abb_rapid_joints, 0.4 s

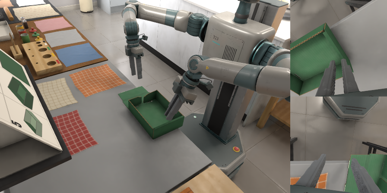R joints 91 71 -89 130 98 -78 65, 455 -294 830, 3 26 -97, 11 96 26, 65. L joints 113 34 -108 125 82 -68 66, 565 94 880, 34 -13 -93, 45 89 4, 15. Torso joints 549. Base. Camera 1086 564 1549, -49 -60 -64, -79 61 4
T_ROB_R: MoveAbsJ [91.5,70.6,-88.5,129.8,98.2,-78.1,65.1], vmax, fine, tool0;
T_ROB_R: g_MoveTo 64.6;
T_ROB_L: MoveAbsJ [112.7,34.1,-108.0,124.6,81.6,-67.6,65.7], vmax, fine, tool0;
T_ROB_L: g_MoveTo 15.1;
Set_torso [548.6];
Set_base [0.0,0.0,0.0];

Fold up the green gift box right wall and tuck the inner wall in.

T_ROB_L: MoveAbsJ [110.0,36.1,-106.2,121.4,86.5,-62.1,43.2], vmax, fine, tool0;
T_ROB_L: g_MoveTo 12.1;
Set_base [-0.1,0.1,0.0];
